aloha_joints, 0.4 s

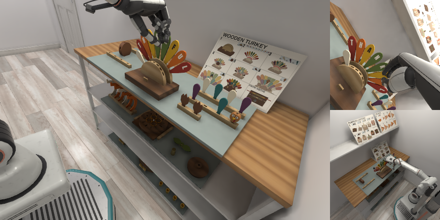R joints -6 -14 108 -19 30 -21, 646 37 1107, 45 -26 -85, 87 36 34, 11, tips 23 70 171, 29 102 178, 5 103 177, -14 57 94, -31 56 85. Torso joints 335. Base. Camera 254 -458 1297, 54 54 -65, 77 -62 12
[-0.102, -0.251, 1.877, -0.324, 0.521, -0.374, 0.08, 0.023, 0.070, 0.171, 0.029, 0.102, 0.178, 0.005, 0.103, 0.177, -0.014, 0.057, 0.094, -0.031, 0.056, 0.085, 0.335, 0.000, 0.000, 0.000]

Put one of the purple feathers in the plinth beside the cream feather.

[0.054, -0.209, 1.814, 0.060, 0.559, -0.729, 0.08, 0.023, 0.069, 0.171, 0.029, 0.102, 0.178, 0.005, 0.103, 0.177, -0.014, 0.057, 0.094, -0.030, 0.056, 0.085, 0.334, 0.000, 0.000, 0.000]
